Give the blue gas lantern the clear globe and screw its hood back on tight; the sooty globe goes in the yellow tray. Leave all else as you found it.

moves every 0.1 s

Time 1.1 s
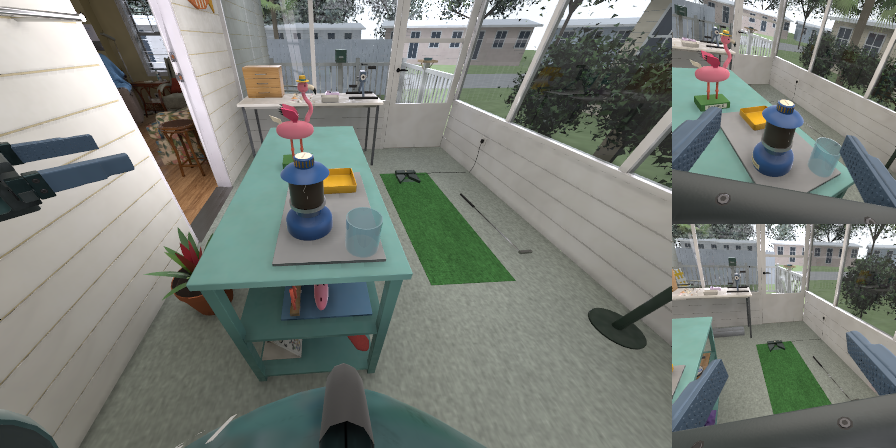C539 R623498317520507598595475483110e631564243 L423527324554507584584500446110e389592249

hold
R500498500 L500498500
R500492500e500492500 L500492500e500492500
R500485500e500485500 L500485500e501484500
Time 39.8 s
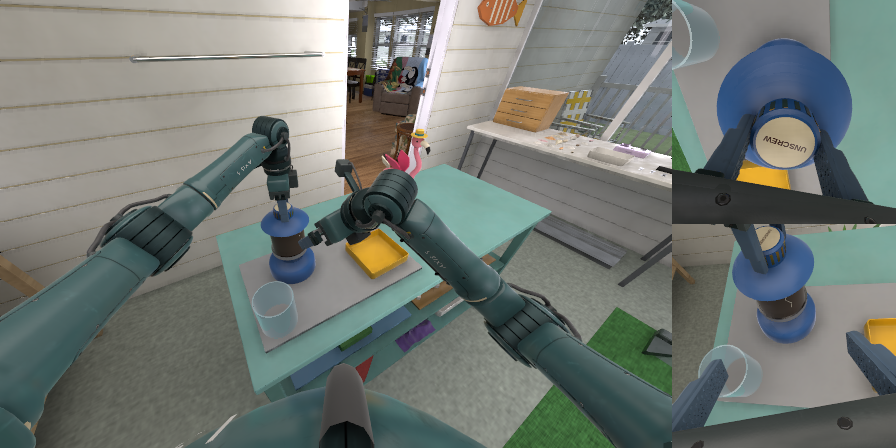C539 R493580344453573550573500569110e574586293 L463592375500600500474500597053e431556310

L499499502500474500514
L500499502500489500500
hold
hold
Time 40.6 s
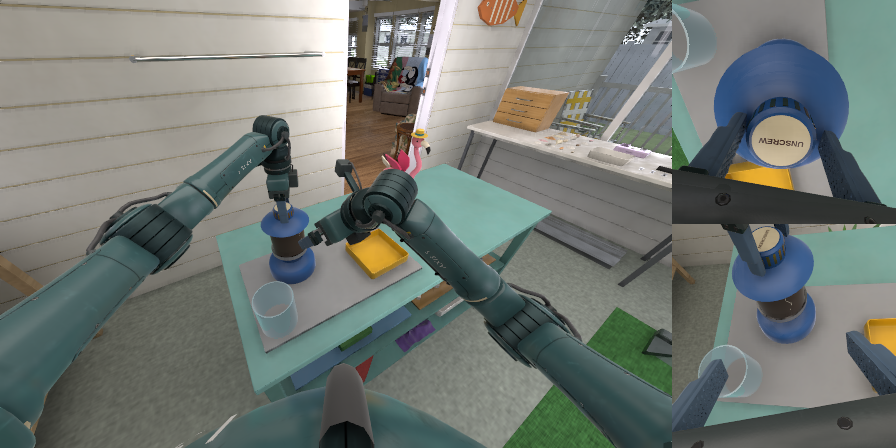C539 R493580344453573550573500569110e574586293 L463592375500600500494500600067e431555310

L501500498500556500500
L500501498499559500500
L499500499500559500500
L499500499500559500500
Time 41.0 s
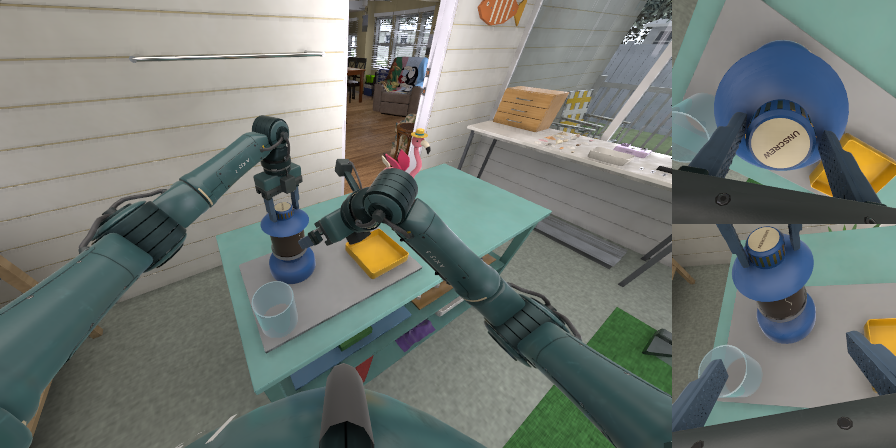C539 R493580344453573550573500569110e574586293 L463592374500600500571500570067e429554310

L500499499500559500500
L499500499499558501500
L499500499499558501500
L499500499500559500500
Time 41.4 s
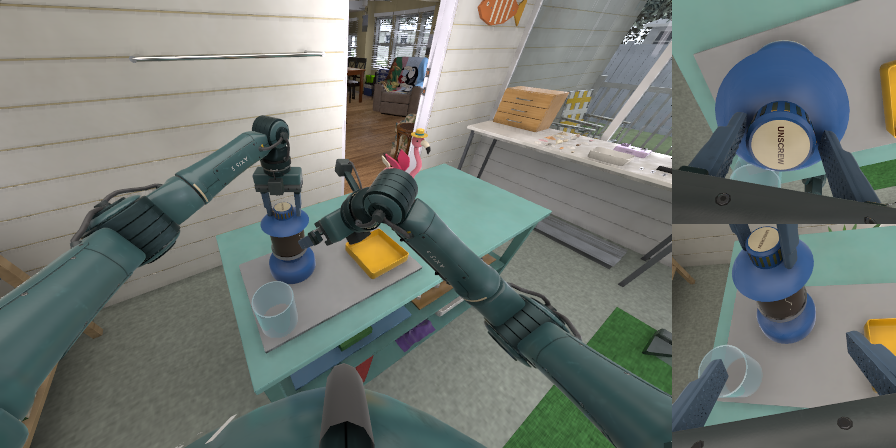C539 R493580344453573550573500569110e574586293 L463592374500600500600500493067e428551310

L499500499500559500500
L498500500499559500500e499498500
L498500501499558500500
L499501500499559500500
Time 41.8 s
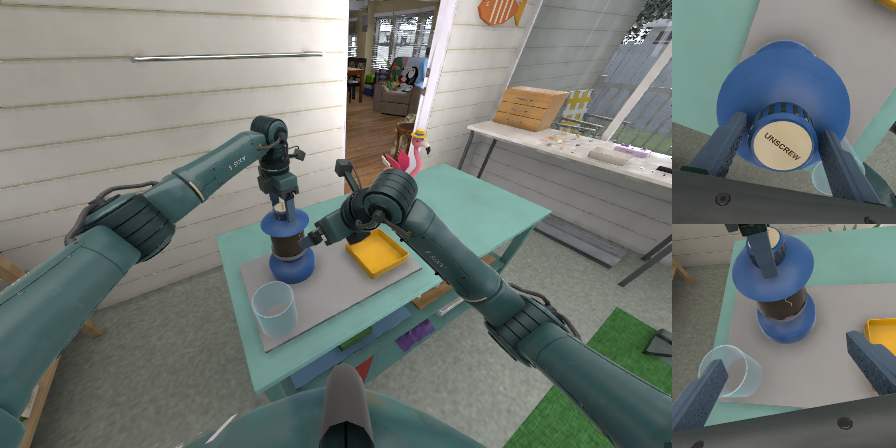C539 R493580344453573550573500569110e574586293 L462592374500600500560500420067e427550310

L499500500500559500500
L499499501500559500500
L499500502500558500500
L500500502499558500500
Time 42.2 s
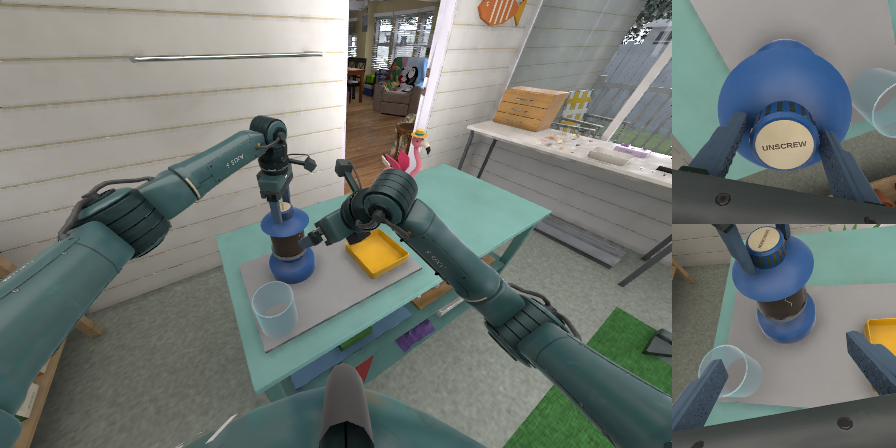C539 R493580344453573550573500569110e574586293 L462592374500600500479500402067e425548310

L500500501499559500500
L500500501500559500500
L500500501500559500500
L501500501500559501500
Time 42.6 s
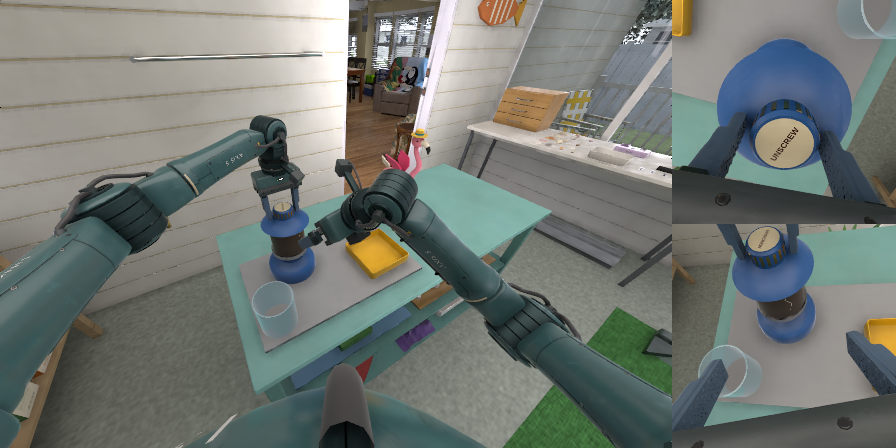C539 R493580344453573550573500569110e574586293 L462592375500600500412500452067e425546310

L501500501500552501500
L501500501499540500500e504501501
L500500501499526500500
hold
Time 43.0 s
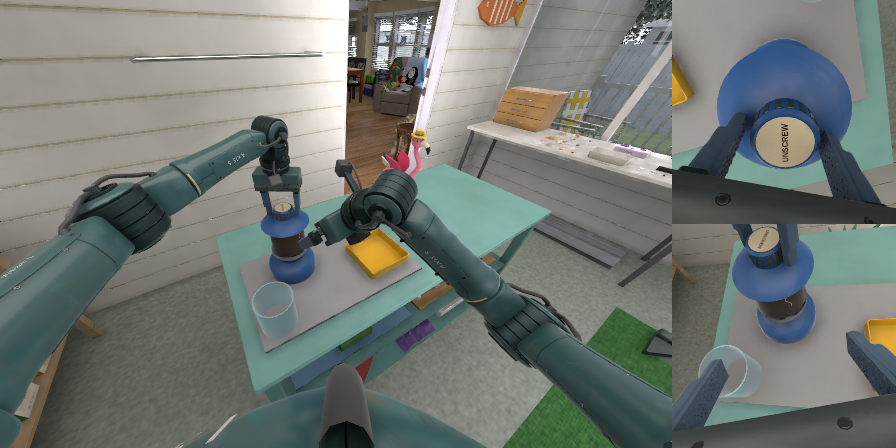C539 R493580344453573550573500569110e574586293 L462592375500600500400500502067e426546310

L500500500
L500500500500500500500
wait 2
L500500500500500500477
hold
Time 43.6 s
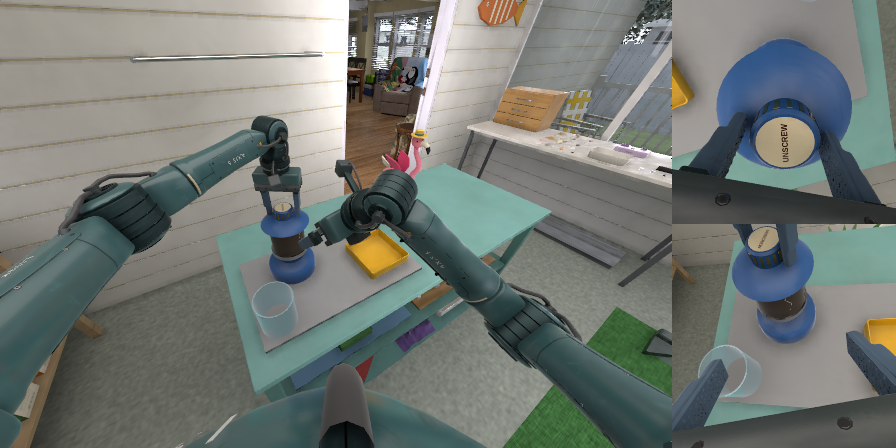C539 R493580344453573550573500569110e574586293 L462592375500600500400500502063e426546310

hold
hold
hold
hold
L499500500500492500500
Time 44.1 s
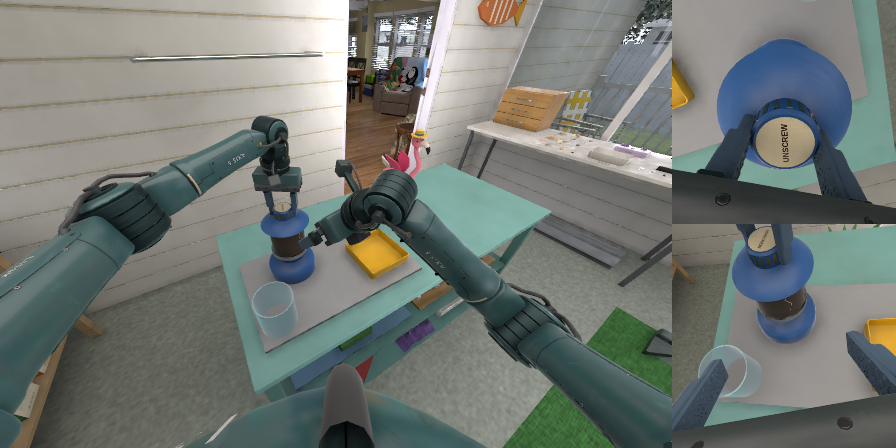C539 R493580344453573550573500569110e574586293 L462592375500600500400500502052e426546310

L499500500500479500490
L499500500501465500500
L499500499501452500500
L499500499501444500500
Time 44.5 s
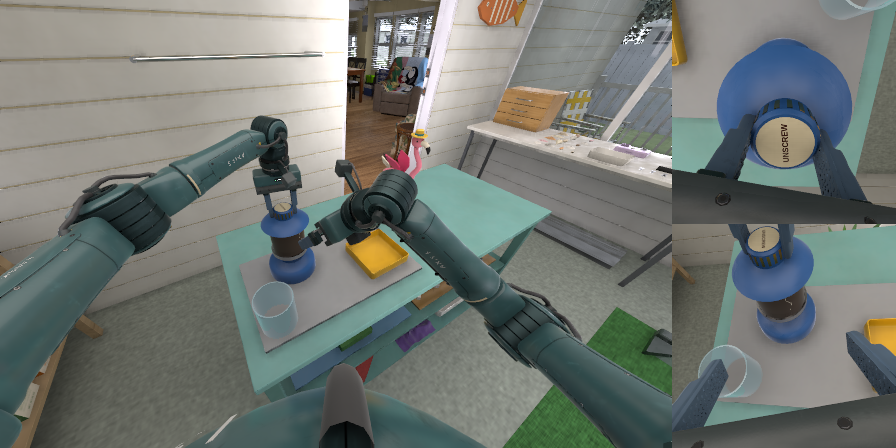C539 R493580344453573550573500569110e574586293 L462592375500600500410500456052e426547310

L500500498501442500500
L501500498501442500500
L501500498501441500500
L502500498501441500500
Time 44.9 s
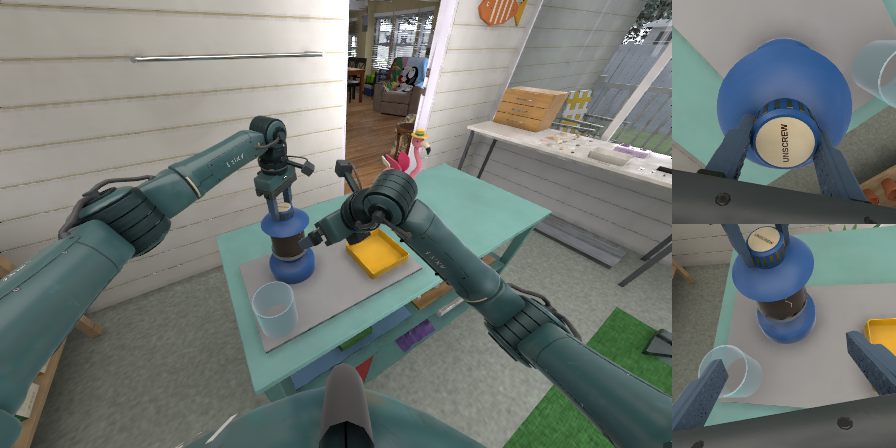C539 R493580344453573550573500569110e574586293 L462592374500600499474499403052e426548310

L503500499501442500500
L503500499501442500500e502507500
L504500500502442501500
L504500500502442501500
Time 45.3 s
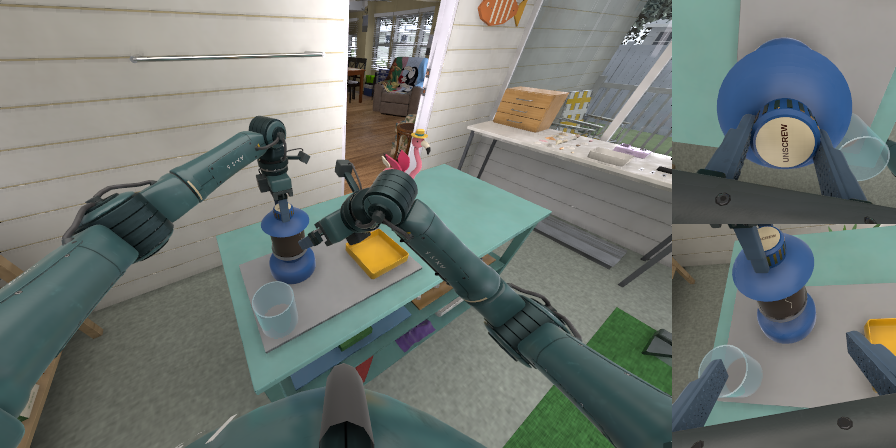C539 R493580344453573550573500569110e574586293 L462592374500600499556499417052e426550310

L504500501502442501500
L504500502502441500500
L504500502502441501500
L504500503502441501500
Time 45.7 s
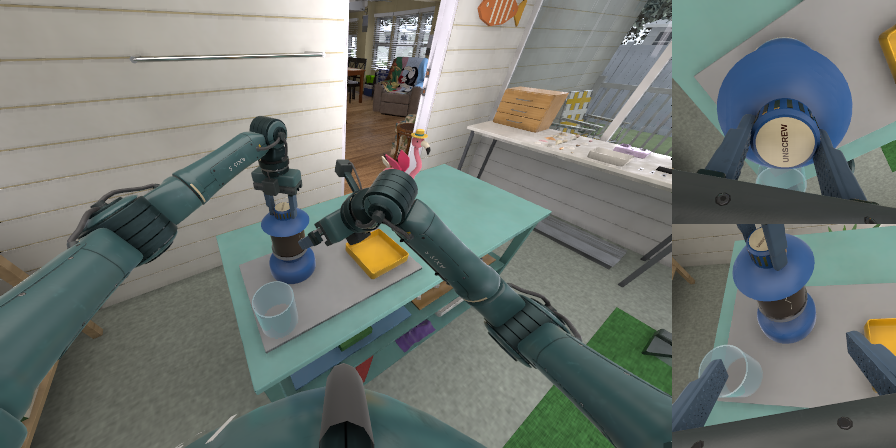C539 R493580345453573550573500569110e574586293 L463592373501600499599499488052e427551310

L503500503502442501500
L503500504502442501500e507506501
L502499504501442501500e508506500
L502498504501441501500
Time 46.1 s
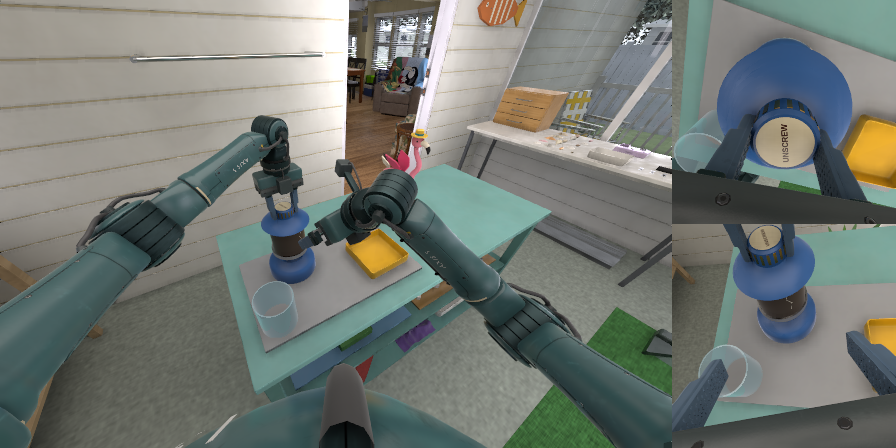C539 R493580344453573550573500569110e574586293 L463592374501600499575500567052e429554310

L501498504501441501500
L500497503501442501500
L500497503501442501500
L499497503501447501500
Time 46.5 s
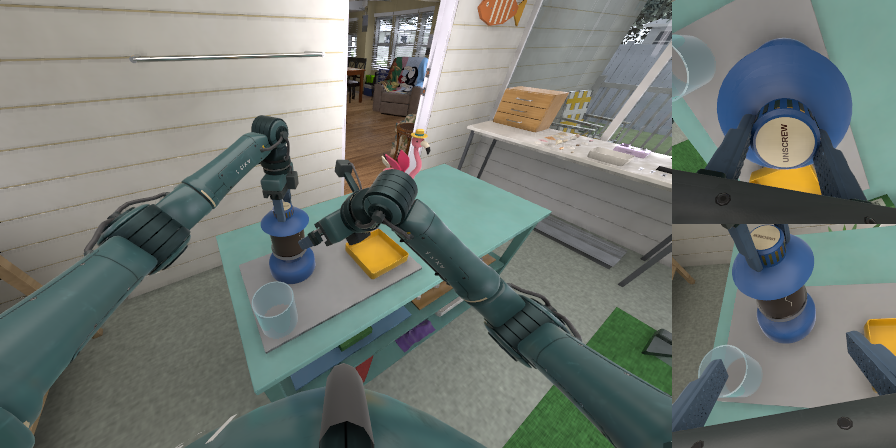C539 R493580344453573550573500569110e574586293 L463592374501600499499501600052e431555310

L499497502501459501500
L500497503501474500500
L500495502501489500500
L500494502
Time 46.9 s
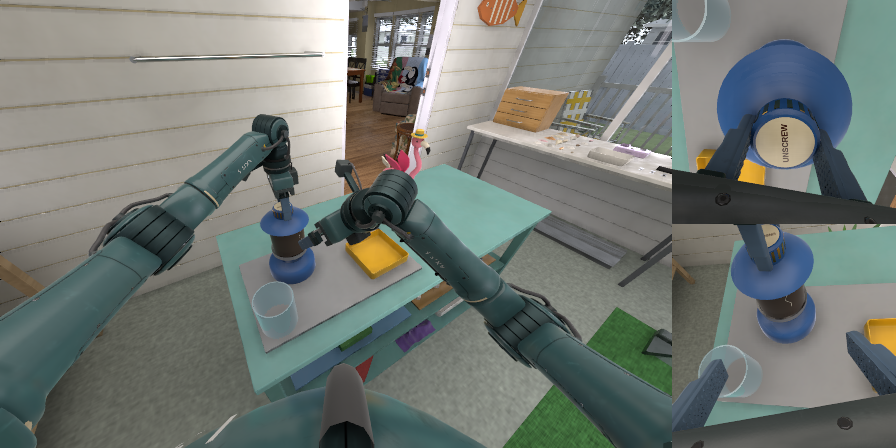C539 R493580344453573550573500569110e574586293 L463591375500600499458501591052e432555310

hold
hold
hold
L500486501
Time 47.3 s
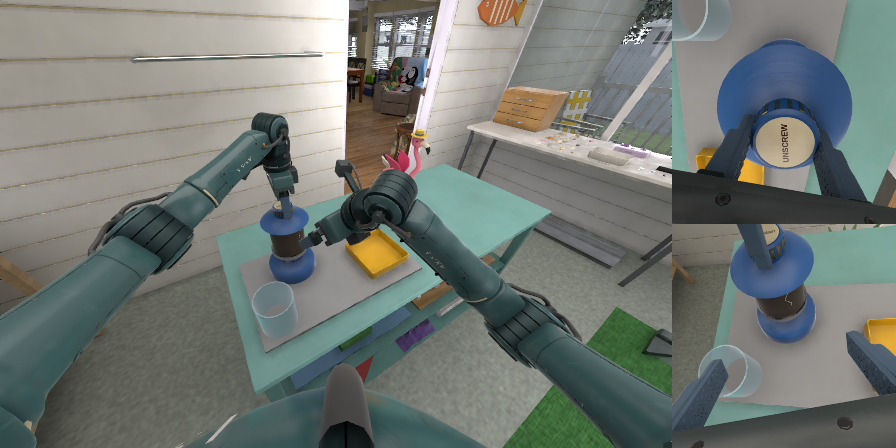C539 R493580344453573550573500569110e574586293 L463590375500600499458501591052e432555310

L498475501
L491471500500502500500
L480475499500504500500
L464485499500506500500e472488496
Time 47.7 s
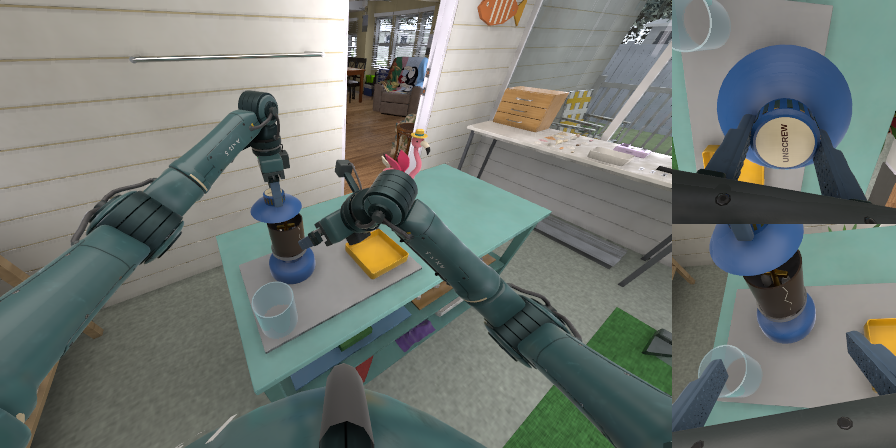C539 R493580344453573550573500569110e574586293 L457579375500600500461500592052e430550310

R498501501 L451494498500508500500e459488491
R492503508 L445499496499509500500e456486488
R485505516 L445498496500509500500e461488488
R477508525 L445498497500509500500e467492487
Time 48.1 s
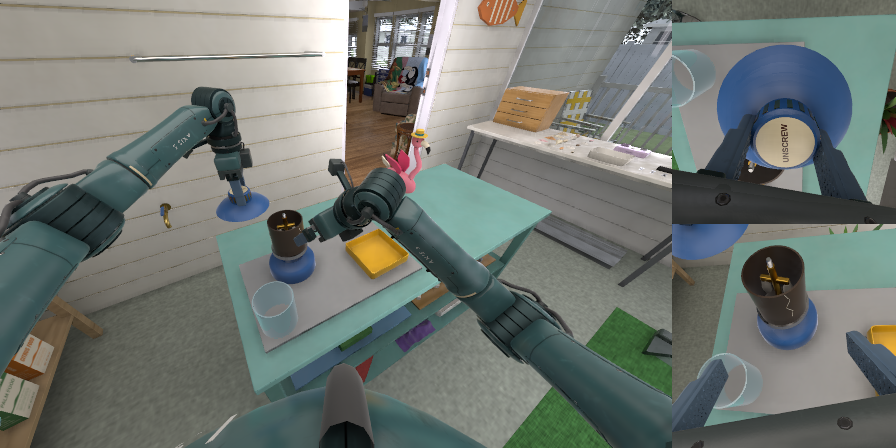C539 R489582349453573550573500569110e571585294 L435578373500600500473500596052e413545306

R471511531 L445498497500509500500
R468512534 L448498498499509500500
R468512535 L452498498500508501500
R470511533 L463499498500506501500
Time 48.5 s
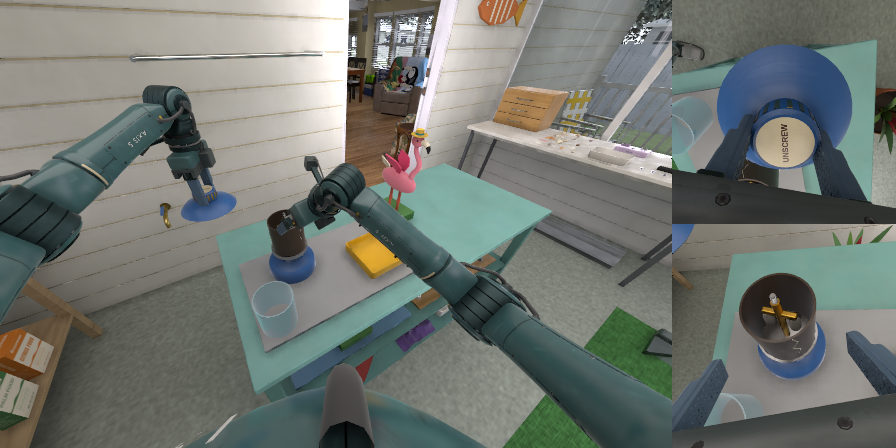C539 R475587363453573549573500569110e559581298 L413578372500600500486500599052e403542301

R473509529 L474499498500504500500
R479507522 L487499499500502500500
R485505516
R492502508
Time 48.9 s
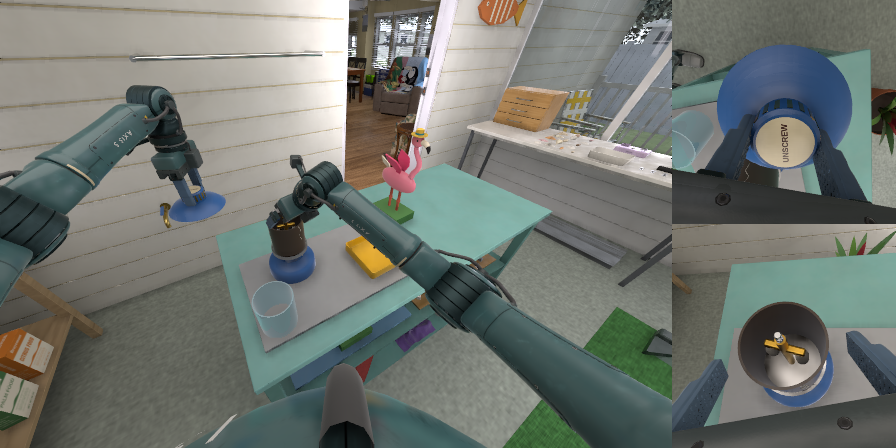C539 R467590372453573549573500569110e549575301 L408578371500600500488500599052e401542299

hold
R500500500
hold
R500502501
R496509503
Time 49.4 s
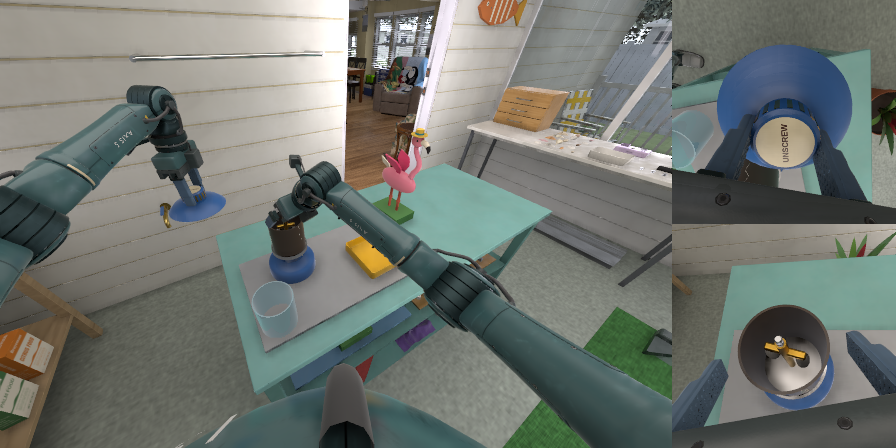C539 R467590372453573550573500569110e548575301 L408578371500600500488500599052e401542299

R492517505
R490521506e495497500
R491522507
R492521508
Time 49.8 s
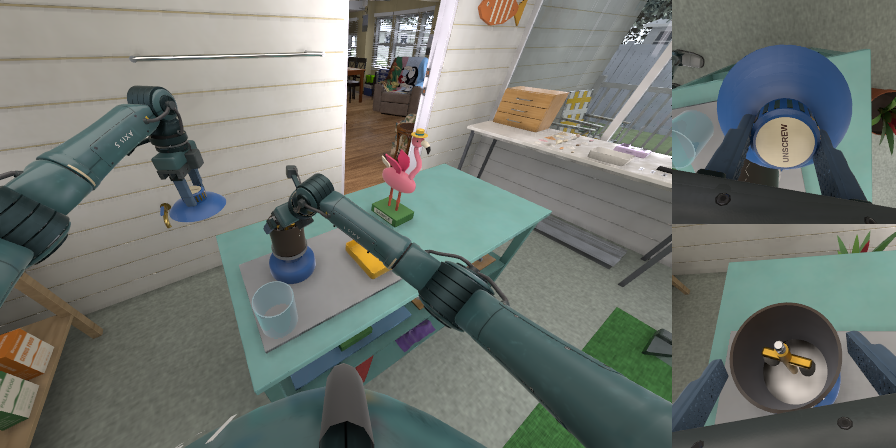C539 R463598375453573550573500569110e546575301 L409578371500600500488500599052e401542299

R492521508e491498499
R493518508e494494501
R495514506e494495501
R497508503e496498500
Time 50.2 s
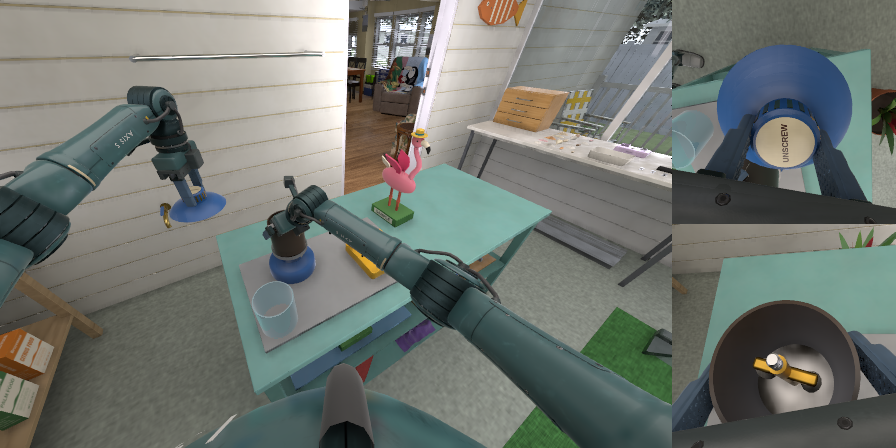C539 R460606378453573550573500569110e542573301 L409578371500600500488500599052e401542299

hold
hold
R500500500500500500485
hold
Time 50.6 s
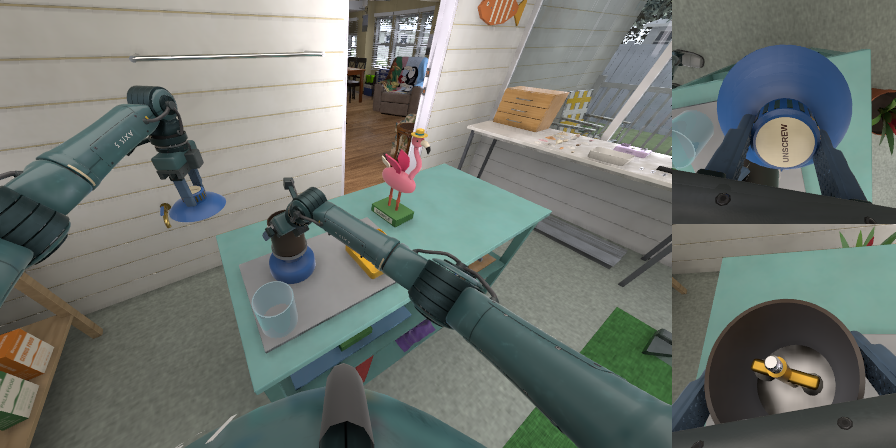C539 R460607378453573550573500569109e542573301 L409578371500600500488500599052e401542299

R500500500
hold
hold
R500499500500500500495
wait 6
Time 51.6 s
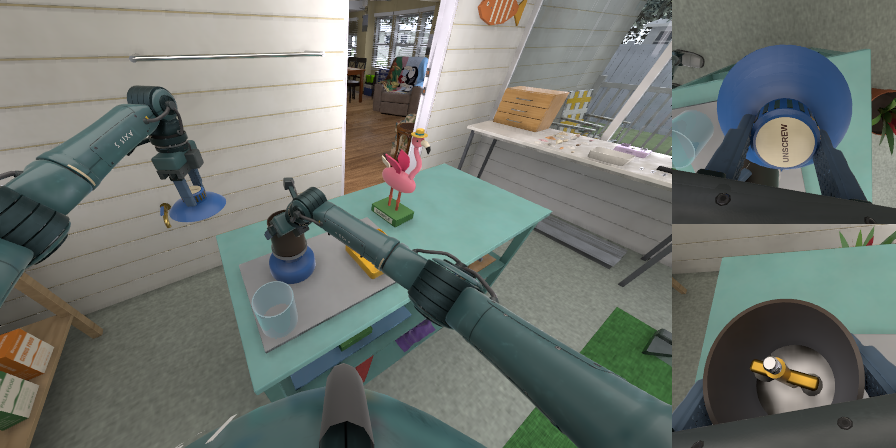C539 R460607378453573550573500569099e541573301 L409578371500600500488500599052e401542299

R500486499
R500472499
R500460500
R501456500
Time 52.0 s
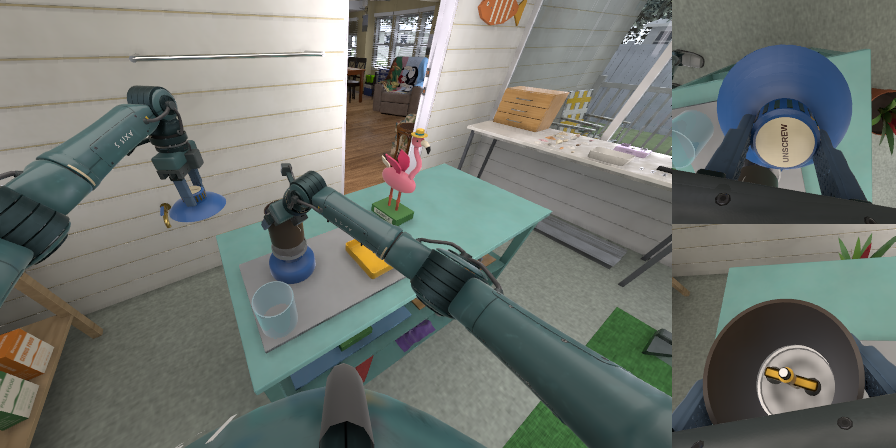C539 R460595378453573550573500569099e542569302 L409578371500600500488500599052e401542299

R501453500
R500454500
R501454500
R504457500
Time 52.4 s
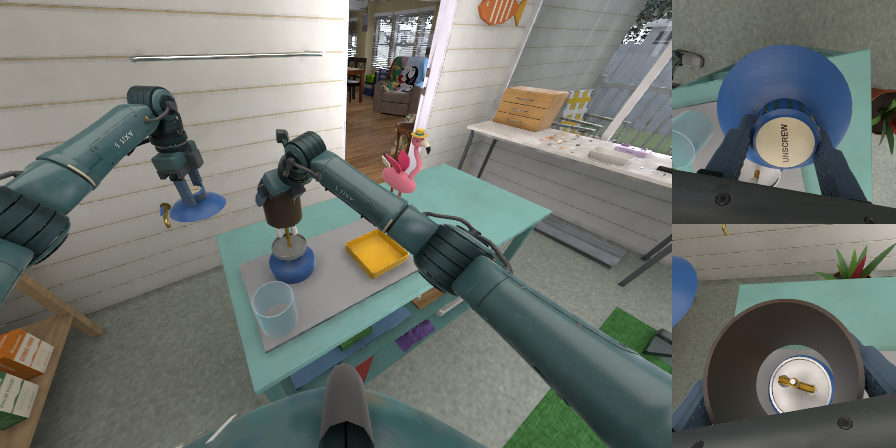C539 R460576378453573550572500569099e542560306 L409578371500600500488500599052e401542299

R522469503500503500500
R541484507500507500500
R553497510500509500500e535511501
R555505509500509500500e536516498
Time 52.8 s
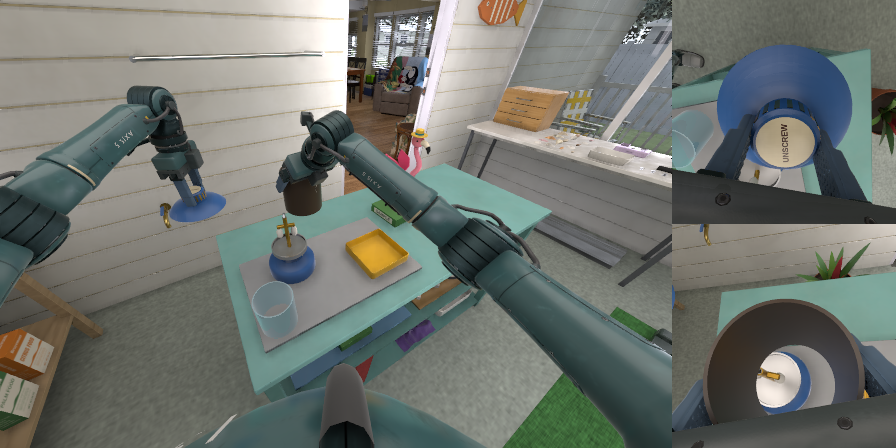C539 R477570381458573554579500561099e552559308 L409578371500600500488500599052e401542299

R553514508500509500500
R550522508500509500500
R546529508500508500500
R543534507500508500500
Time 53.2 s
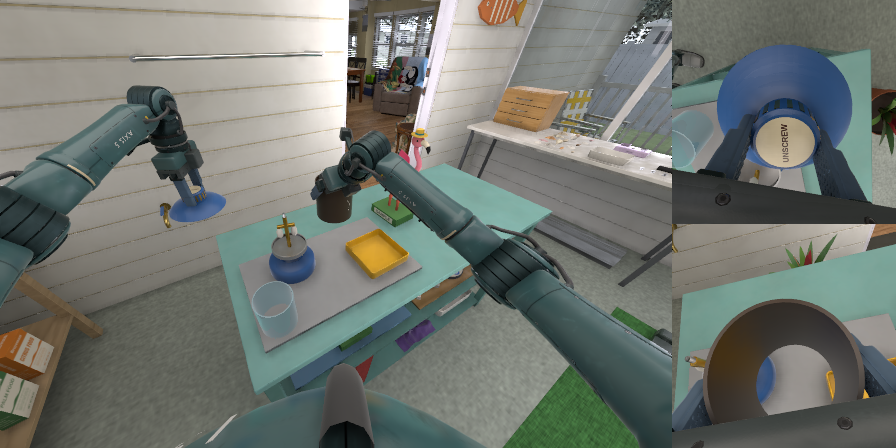C539 R498580385465573559586500551099e567567305 L409578371500600500488500599052e401542299

R542536506500507500500
R542536506500507500500
R543536507500507500500
R543536507500507500500
